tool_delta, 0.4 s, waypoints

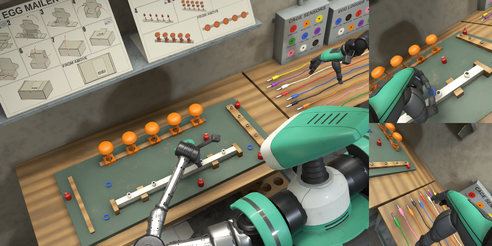R 447 1123 1309, -1 100 0, -80 -1 60, 96, tips 15 -12 123, 21 106 124, 4 106 125, -13 107 122, -28 104 102. L -62 1224 1013, 21 97 9, 35 1 -94, 8, tips 18 -30 107, 18 -62 108, 6 -45 63, -10 -43 56, -21 -42 51. Base. Camera 1306, -6 71 70, 100 9 0

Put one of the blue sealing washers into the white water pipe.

R500500501t500500500i500500500r500500500l500500500 L499500501499500500492t500494497i501507497m500500500r500499500l500500500 B500500500
